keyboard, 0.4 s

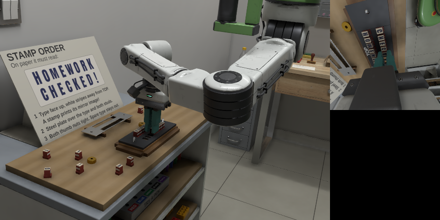R -11 421 951, 0 100 0, 88 0 -47, 13. Base. Camera 487, 2 35 93, 100 -7 0

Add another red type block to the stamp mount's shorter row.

> f1 z15
